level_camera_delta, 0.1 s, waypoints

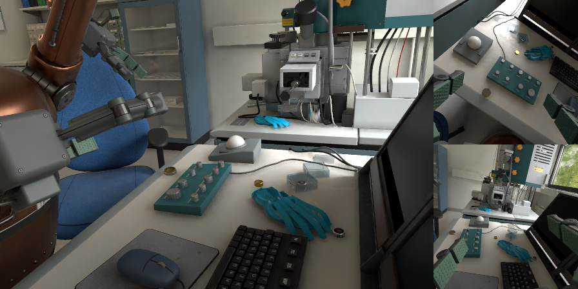R -131 121 436, 50 7 86, 79 -44 -42, 138. L -232 134 971, 67 73 -13, -5 -13 -99, 138. Camera 440, -2 34 94, 100 7 0

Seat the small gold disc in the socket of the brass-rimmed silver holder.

R500500500 L544520500502511500470
